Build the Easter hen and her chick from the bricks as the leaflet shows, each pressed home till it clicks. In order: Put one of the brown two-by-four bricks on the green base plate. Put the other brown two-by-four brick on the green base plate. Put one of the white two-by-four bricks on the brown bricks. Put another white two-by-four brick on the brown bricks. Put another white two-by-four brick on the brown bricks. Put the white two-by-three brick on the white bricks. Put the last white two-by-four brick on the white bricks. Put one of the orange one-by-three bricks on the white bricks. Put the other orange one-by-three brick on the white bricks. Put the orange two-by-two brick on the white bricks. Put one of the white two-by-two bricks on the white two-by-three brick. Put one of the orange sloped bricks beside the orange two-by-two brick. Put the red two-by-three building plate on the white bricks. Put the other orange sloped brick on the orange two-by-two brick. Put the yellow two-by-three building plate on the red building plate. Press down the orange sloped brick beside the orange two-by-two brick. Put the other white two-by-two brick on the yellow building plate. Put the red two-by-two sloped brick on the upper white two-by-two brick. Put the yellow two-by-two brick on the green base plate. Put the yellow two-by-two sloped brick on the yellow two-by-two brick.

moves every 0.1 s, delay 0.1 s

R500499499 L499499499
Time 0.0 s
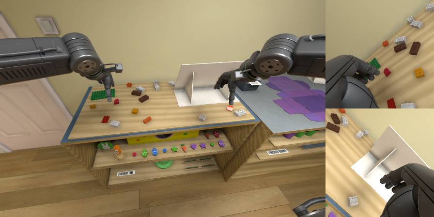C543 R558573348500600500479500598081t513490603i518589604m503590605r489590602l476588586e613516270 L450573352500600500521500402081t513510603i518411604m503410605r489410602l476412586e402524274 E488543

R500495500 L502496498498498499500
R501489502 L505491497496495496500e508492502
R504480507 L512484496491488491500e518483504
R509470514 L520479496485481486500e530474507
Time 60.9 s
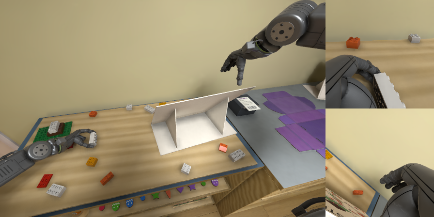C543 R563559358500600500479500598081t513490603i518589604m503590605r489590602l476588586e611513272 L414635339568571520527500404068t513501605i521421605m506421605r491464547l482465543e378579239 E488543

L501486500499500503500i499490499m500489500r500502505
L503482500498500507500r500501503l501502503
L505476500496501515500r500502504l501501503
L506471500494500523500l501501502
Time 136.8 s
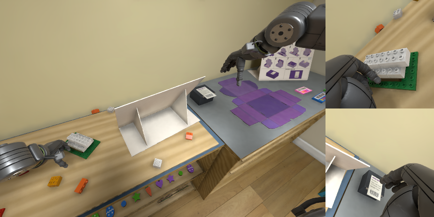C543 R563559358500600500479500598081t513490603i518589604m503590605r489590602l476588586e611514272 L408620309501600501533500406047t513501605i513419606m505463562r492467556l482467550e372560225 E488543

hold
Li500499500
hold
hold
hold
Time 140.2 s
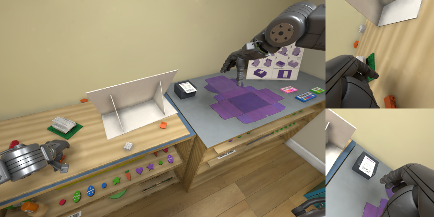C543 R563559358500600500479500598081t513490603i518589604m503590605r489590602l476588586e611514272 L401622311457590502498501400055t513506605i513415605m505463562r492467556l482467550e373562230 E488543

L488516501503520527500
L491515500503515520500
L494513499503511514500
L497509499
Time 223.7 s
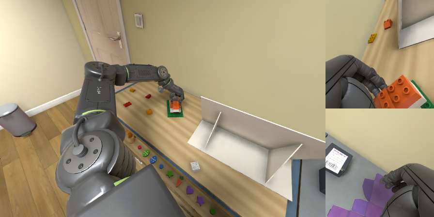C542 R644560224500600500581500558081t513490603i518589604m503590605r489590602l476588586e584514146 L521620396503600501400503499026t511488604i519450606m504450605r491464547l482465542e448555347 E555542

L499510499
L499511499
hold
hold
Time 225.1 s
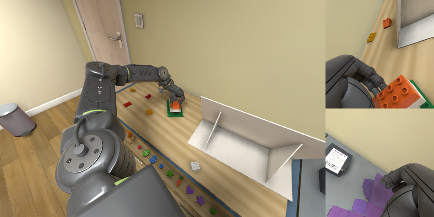C542 R644559224500600500581500558081t513490603i518589604m503590605r489590602l476588586e584514146 L522620396503600501400503499032t510492604i519447606m504448605r491464547l482465542e448555347 E555542

L498486499t503507500i500484500m501484500r500501503
L490479501501498500500t502509500i501481500m501481500r500502506l500502505
L480475503501495500500t501508500i501485500m501484500r500500504l500501502
L463477508502491500500t500503500r500500502l500500501
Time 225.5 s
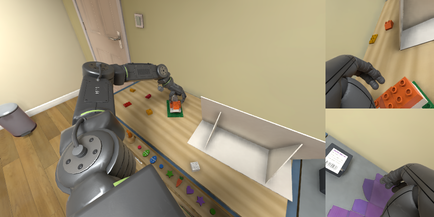C542 R644559224500600500581500558081t513490603i518589604m503590605r489590602l476588586e584514146 L519615396503600501400503497062t513501604i520427606m505427606r491466552l481467547e445555346 E555542

L449482511502488500500t500498500r500500502l501500501
L437490514502484501500
L430496515502483501500
L426503516502482502500r500500502l500500501
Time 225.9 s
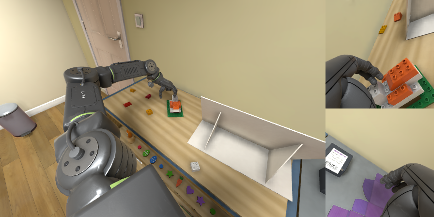C542 R644559224500600500581500558081t513490603i518589604m503590605r489590602l476588586e585514146 L502611400502600504402503482064t513500604i520423606m505423606r492466554l482467548e433558339 E555542

L425507516502482502500l500500501e468516475
L425511516502481502500l500500501
L426513516502481502500l500500501
L426516516502481502500
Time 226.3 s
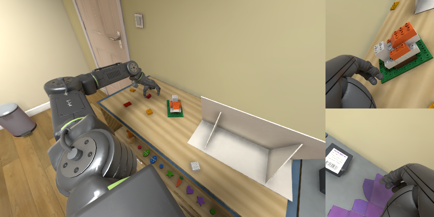C542 R644559224500600500581500558081t513490603i518589604m503590605r489590602l476588586e585514146 L478614406500600506407502462064t513499604i520423606m505423606r492466555l482467549e423562331 E555542

L427519516502482502500
L428522516502482502500
L431524515502483502500
L439525513502485502500
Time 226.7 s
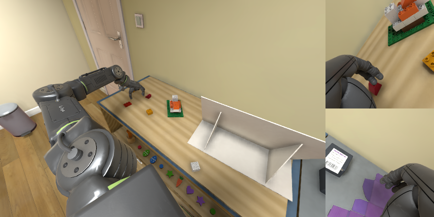C542 R644559224500600500581500558081t513490603i518589604m503590605r489590602l476588586e585514146 L455621411497600507416501445064t513499604i520423606m505423606r492466556l482467549e419564327 E555542

L449524511501487502500
L464522507501491502500
L476518504501494502500
L488511502
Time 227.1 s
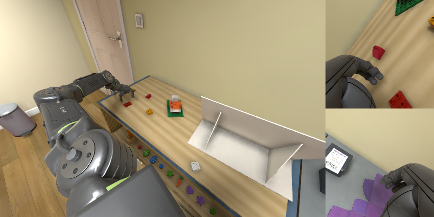C542 R644559224500600500581500558081t513490603i518589604m503590605r489590602l476588586e585514146 L442628414494600508423500436064t513499604i520423606m505423606r492466556l482467549e419566326 E555542

hold
hold
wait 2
Li500499500m500501500
Lt500502501i498496500m499511497
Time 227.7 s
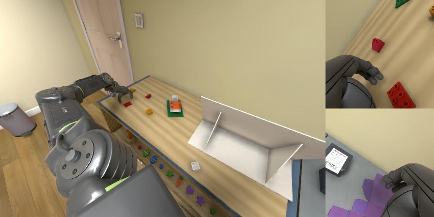C542 R644559224500600500581500558081t513490603i518589604m503590605r489590602l476588586e585514146 L440630414493599508424500435064t513499604i520423606m505423606r492466556l482467549e419566327 E555542

Lt500507500i496492499m499530485
Lt500509499i494490498m500535469
Lt500508498i495493498m501526462
Lt500505499i497496499
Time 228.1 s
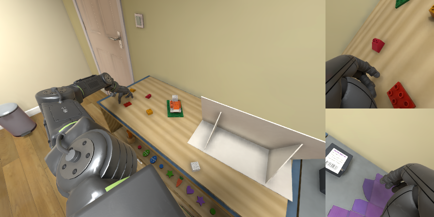C542 R644559224500600500581500558081t513490603i518589604m503590605r489590602l476588586e585514146 L440630414493599508424500435059t513508604i514412604m505461575r492466556l482467549e419566327 E555542

hold
hold
hold
L500502499t500492501i499505502
L501505498t500489497i500510499
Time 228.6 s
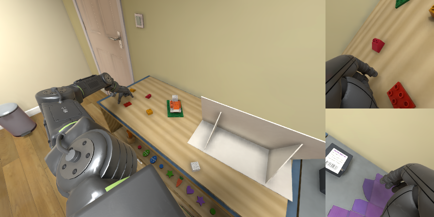C542 R644559224500600500581500558081t513490603i518589604m503590605r489590602l476588586e585514146 L440630414493599508424500435058t513508604i513412604m505463563r492466556l482467549e419566327 E555542

L502510498t500488494i500511496
L502513498t500491491i500511489
L502516499i500504494
L501517499t500497495i500503494
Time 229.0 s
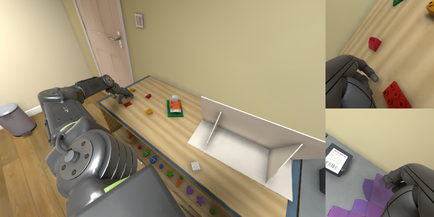C542 R644559224500600500581500558081t513490603i518589604m503590605r489590602l476588586e585514146 L441634414493599508424500435037t513494596i513427597m505463563r492466556l482467549e420567328 E555542

L500517499t500494498i500504500m500500499r500500499
L500515499t500499498i500501498r500501500
L500512499
L500510499
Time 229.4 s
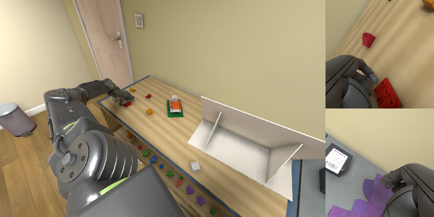C542 R644559224500600500581500558081t513490603i518589604m503590605r489590602l476588586e585514146 L441639414493599508424500435033t513492593i513429595m505463562r492466555l482467550e422569329 E555542

L500507499
L500505499
L499505498
hold
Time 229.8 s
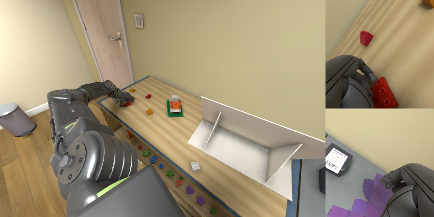C542 R644560224500600500581500558081t513490603i518589604m503590605r489590602l476588586e585514147 L441641415494599508424501435034t512493593i512429593m505463562r492467556l482467550e422570330 E555542

Lt501501501
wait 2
Lt501495498i501505498
hold
L499504499t501495498
Lt501496499i501505500
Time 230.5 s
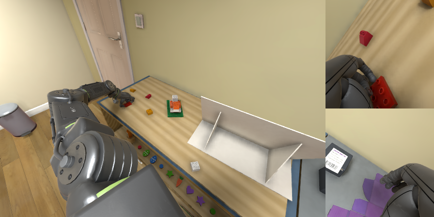C542 R644560224500600500581500558081t513490603i518589604m503590605r489590602l476588586e585514147 L441641415493599508424500435030t513489591i513430591m505463562r492467556l482467550e423570330 E555542

Li500503500
Lt500492499i501508499m500500498r500500498l501500499
Lt500487497i502513497m500500497l501500498
Li502514497r500500497
L499499498t501488498m500500497l500500498
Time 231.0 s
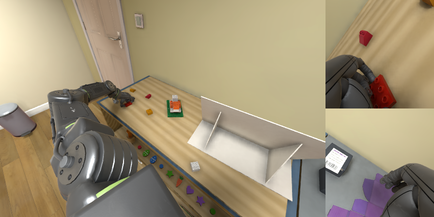C542 R644559224500600500581500558081t513490603i518589604m503590605r489590602l476588586e585514146 L441641415493599508424501435026t513486590i513431590m505463560r492467554l482467548e422570330 E555542

L499495499r500500498l500500498
L499491499m500500497r500500498
L499488499r500500498l501499498
L499485498
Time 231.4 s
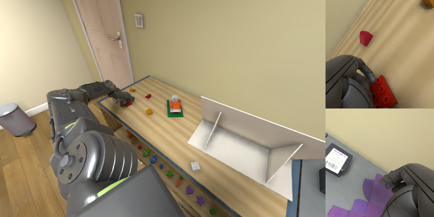C542 R644559224500600500581500558081t513490603i518589604m503590605r489590602l476588586e585514146 L441640414493599508424500435026t513486591i513432591m505463556r492467551l482467546e422569329 E555542

L501482498m500500498r500500498l500500498
L507478498500498500500
L518473498500494500500
L533469498500489500500t500487496m500499498r500499499l500499499
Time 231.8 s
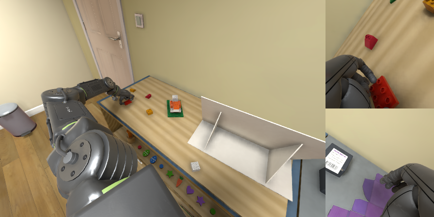C542 R644559224500600500581500558081t513490603i518589604m503590605r489590602l476588586e585514146 L442634414493599508425500434026t514487591i513432591m505463554r492467549l482467544e420566327 E555542

L549467497500484500500
L562467496501481499500e501480504
L571470496501478499500e510485512
L576473496501476499500r500499499e517490517
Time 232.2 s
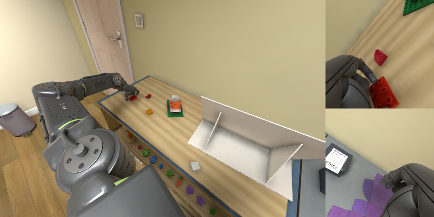C542 R644559224500600500581500558081t513490603i518589604m503590605r489590602l476588586e585514146 L457625414491599506437499422026t513486591i513432591m505462553r492466548l482465543e420560328 E555542

L578476496501475499500e526493524
L578479496501474499500
L579481496502474499500
L579483497502474499500
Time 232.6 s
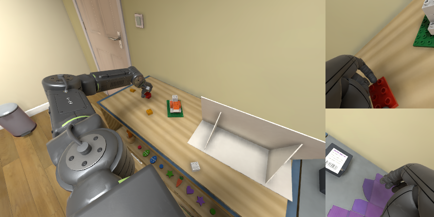C542 R644560224500600500581500558081t513490603i518589604m503590605r489590602l476588586e585514146 L482618413490599504460499409026t513486591i513432591m505462553r492465548l482465543e429558336 E555542

L579487496501474500500t500488497r499499499
L575491496501475500500
L568497496501477500500
L554502496501482500500
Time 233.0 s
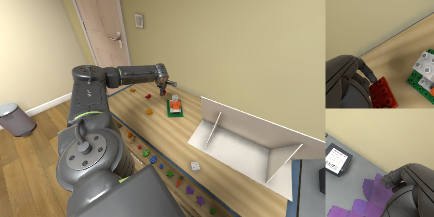C542 R644560224500600500581500558081t513490603i518589604m503590605r489590602l476588586e584514146 L506614412489599502486500401026t513486591i513432591m505462553r491464547l482465543e448556347 E555542

L538508497501487500500
L522509498
hold
hold
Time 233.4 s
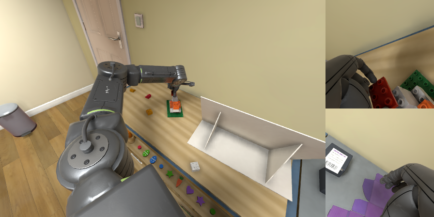C542 R644560224500600500581500558081t513490603i518589604m503590605r489590602l476588586e584514146 L518616411489599501501501400026t513486591i513432591m505462553r491464547l482465543e459556350 E555542

hold
hold
L497500499500499488500
L496501499501499479500
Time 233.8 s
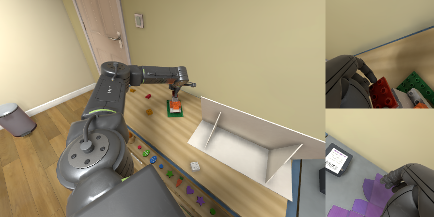C542 R644560224500600500581500558081t513490603i518589604m503590605r489590602l476588586e584514146 L519617411489599501501501400026t513486591i513432591m505462553r491464547l482465543e459556350 E555542

L495502499501499479500
L496503499
L498504499
L500505499
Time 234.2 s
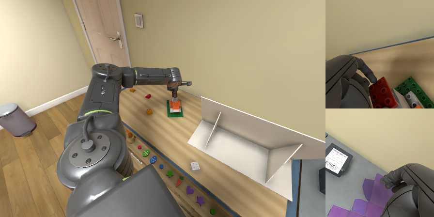C542 R644559224500600500581500558081t513490603i518589604m503590605r489590602l476588586e585514146 L519618411508600502502502400026t513486591i513432591m505462553r491464547l482465543e452557348 E555542

hold
hold
hold
hold
